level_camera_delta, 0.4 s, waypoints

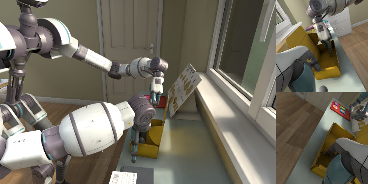R 8 516 572, -5 98 -20, 23 20 95, 86, tips 22 -14 152, 22 132 152, 9 54 93. L 84 436 835, -16 98 -8, -8 7 99, 28, tips 24 -25 134, 25 -91 135, 8 -54 93. Base. Camera 1346, 1 39 92, 100 -1 0

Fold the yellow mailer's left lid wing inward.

R497515495494500503501t500501500i504508497m500498497 L530505520487471518496t500497500i500503500m500500499 B500500500
